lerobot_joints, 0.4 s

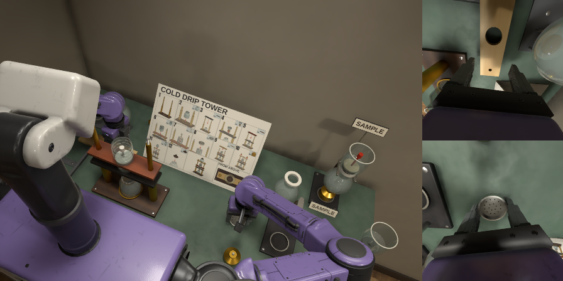R joints 90 61 58 115 -85 -72 63, 412 -254 722, 0 0 -100, -26 96 0, 59. L joints 98 52 57 101 -69 -74 -26, 491 257 764, 0 0 -100, 100 -7 0, 76. Torso joints 698. Base. Camera -60 -224 1729, 59 14 -79, 37 -92 11
{"right_j1.pos": 89.8, "right_j2.pos": 60.5, "right_j3.pos": 58.4, "right_j4.pos": 114.9, "right_j5.pos": -84.6, "right_j6.pos": -72.3, "right_j7.pos": 62.8, "right_grip.pos": 63, "left_j1.pos": 98.1, "left_j2.pos": 51.6, "left_j3.pos": 57.0, "left_j4.pos": 101.0, "left_j5.pos": -69.3, "left_j6.pos": -74.2, "left_j7.pos": -25.5, "left_grip.pos": 81, "t1.pos": 697.9, "forward.pos": 0.0, "left.pos": 0.0, "turn_left.pos": 0.0}

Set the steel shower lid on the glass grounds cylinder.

{"right_j1.pos": 92.5, "right_j2.pos": 61.9, "right_j3.pos": 58.5, "right_j4.pos": 116.9, "right_j5.pos": -82.0, "right_j6.pos": -74.9, "right_j7.pos": 63.3, "right_grip.pos": 51, "left_j1.pos": 98.1, "left_j2.pos": 51.7, "left_j3.pos": 57.0, "left_j4.pos": 101.1, "left_j5.pos": -69.3, "left_j6.pos": -74.2, "left_j7.pos": -25.5, "left_grip.pos": 81, "t1.pos": 697.9, "forward.pos": 0.2, "left.pos": 0.0, "turn_left.pos": 0.0}
